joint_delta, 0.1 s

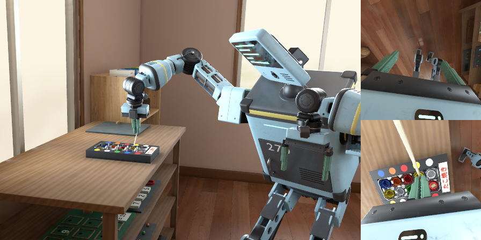R joints 43 127 -30 101 117 -77 143, 329 -623 111, -21 -12 -97, -51 86 0, 4. L joints 135 40 -77 131 -73 100 -87, 373 144 132, 1 0 -100, 0 -100 0, 110. Torso joints 254. Base. Camera 1349 484 453, -75 -63 -19, -65 76 4

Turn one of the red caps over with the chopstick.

R509487492477501504478496 B500500500
